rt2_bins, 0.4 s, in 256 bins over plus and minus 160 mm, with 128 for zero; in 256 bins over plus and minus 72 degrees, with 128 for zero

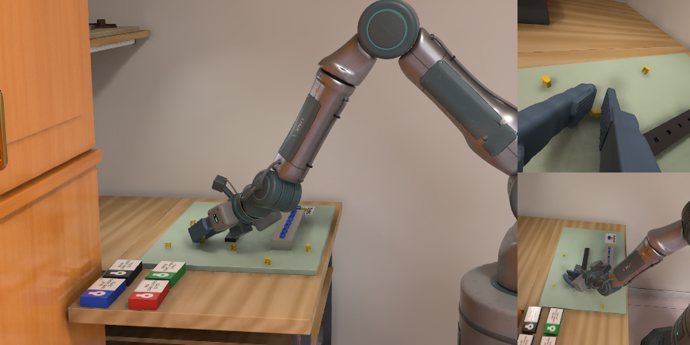R 721 55 32, 83 -24 -50, -28 -96 -1, 12. Base. Camera -192 1583 536, 44 -87 -21, -89 -45 -1

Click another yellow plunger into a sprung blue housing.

0 128 128 132 128 128 128 230 128 128 128
